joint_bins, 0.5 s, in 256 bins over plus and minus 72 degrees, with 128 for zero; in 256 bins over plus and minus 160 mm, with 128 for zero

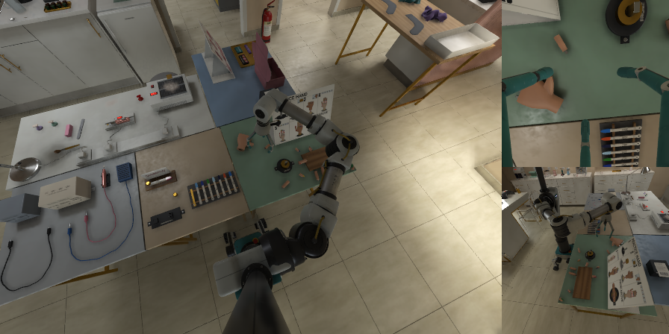R joints 99 52 -86 89 -87 98 72, 569 -251 161, -1 0 -100, -81 58 1, 112, tips 0 -63 200, 54 31 199, -54 31 200. Torso joints 282. Base. Camera 114 -29 1003, 37 -13 -92, -34 -94 0

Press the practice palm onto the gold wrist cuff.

121 98 124 73 124 118 103 184 128 126 128 129 129 128 127 129 128 129 128 128 128
